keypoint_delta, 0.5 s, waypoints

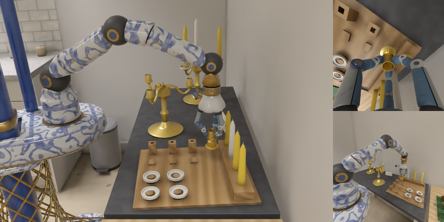R 133 545 1044, 1 100 1, 100 -1 4, 22, tips 0 -20 146, 16 9 145, -16 10 145. Base. Camera 653, -2 40 92, 100 6 0

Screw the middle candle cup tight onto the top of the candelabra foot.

R455400531519500486482500509t500518491i478488487m522486486 B500499500
